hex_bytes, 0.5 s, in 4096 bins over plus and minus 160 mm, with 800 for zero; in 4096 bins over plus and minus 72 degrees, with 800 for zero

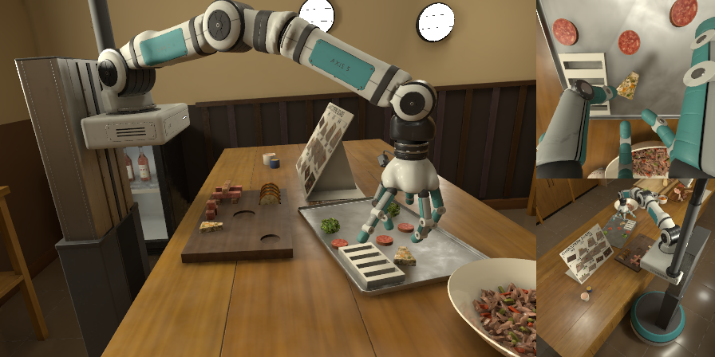R 257 319 616, 0 100 0, 73 0 -68, 50, tips 0 -33 146, 113 -37 129, 20 27 147, -20 26 147, -113 -36 129. Base. Camera 402, -2 30 95, 100 7 0

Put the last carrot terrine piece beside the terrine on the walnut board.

813815A197F88097E5AF6800800800800800800800800800800800800800800800800800800
